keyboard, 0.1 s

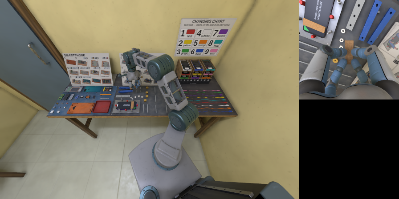R -129 598 617, 0 100 0, 35 0 94, 22, tips 0 -20 158, 21 0 158, 0 21 158, -20 0 158. Base. Head -27 52. Camera 717, 0 79 62, 100 0 0

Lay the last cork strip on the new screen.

> a17 r1 s19 q10 x15
